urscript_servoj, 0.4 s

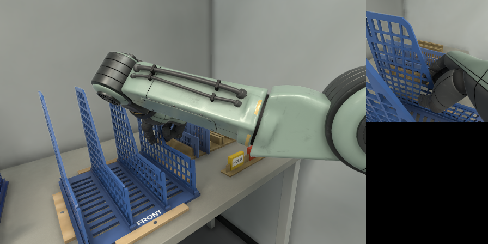R joints -30 13 89 -50 -96 118, 622 109 108, 49 -4 -87, 5 -100 7, 22, tips 19 35 149, 31 77 150, 8 76 149, -13 48 78. Torso joints 675. Camera 134 346 325, 80 -52 -31, -56 -83 -5
servoj([-0.5323, 0.2297, 1.5589, -0.8676, -1.6673, 2.0664])
rq_move(206)
set_thumb([0.019, 0.035, 0.149])
set_index([0.031, 0.077, 0.150])
set_middle([0.008, 0.076, 0.149])
set_ring([-0.013, 0.048, 0.078])
set_torso([0.675])

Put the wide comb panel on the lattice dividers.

servoj([-0.5501, 0.1345, 1.8193, -0.9135, -1.7499, 1.9889])
set_thumb([0.020, 0.035, 0.149])
set_ring([-0.013, 0.048, 0.080])
